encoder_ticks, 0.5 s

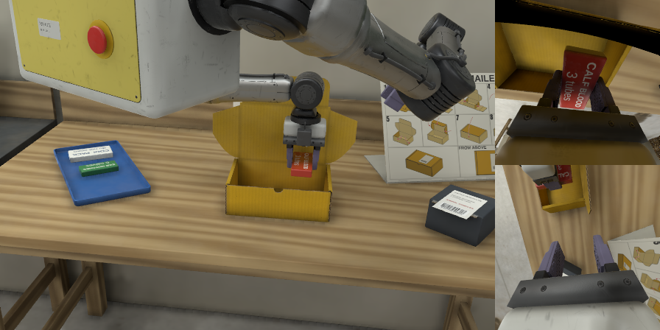R joints 60 20 -44 56 77 -102 -95, 629 -171 266, -26 43 -87, 86 52 0, 50. L joints 46 7 -70 80 46 -93 94, 482 -31 120, 0 0 -100, 50 -87 0, 48. Torso joints 493. Base. Camera -497 -601 608, 73 55 -41, 61 -79 2
2728,2272,1544,2682,2927,882,972,50,2577,2131,1248,2959,2567,994,3116,48,493,0,0,2048

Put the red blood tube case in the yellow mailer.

2727,2271,1544,2683,2927,882,972,50,2580,2113,1249,2930,2562,1003,3114,42,493,0,0,2048
